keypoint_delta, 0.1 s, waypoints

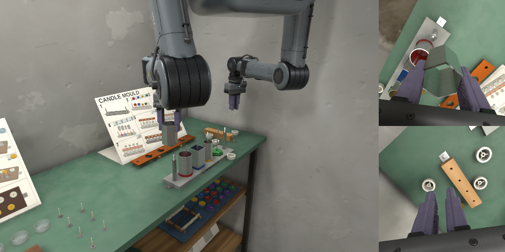R 221 349 1195, 0 100 0, -90 0 -43, 16. L -70 309 811, -1 100 0, -97 -1 26, 48. Base. Camera 521, 0 35 94, 100 0 0

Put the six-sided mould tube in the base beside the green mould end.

R501500500499500500499500500 L559500560512501507492499493 B500500500
